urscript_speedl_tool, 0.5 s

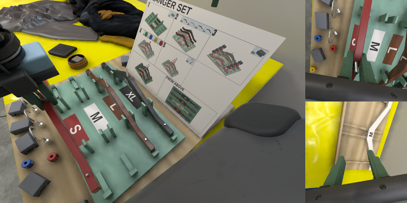R 229 154 592, 14 94 32, 36 -35 86, 46. L -242 245 190, -8 99 7, 77 1 64, 13. Base. Head -34 52. Camera 410, 0 79 61, 100 0 0

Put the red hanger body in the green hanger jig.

speedl(in_tool([-0.092, 0.073, 0.212, 0.00, 0.00, 0.00]), a=5) # right
rq_move(149) # right
speedl(in_tool([-0.001, -0.001, 0.014, 0.00, 0.00, 0.00]), a=5) # left
rq_move(254) # left
set_base([0.000, 0.000, 0.000])
set_head([0.00, 0.00])
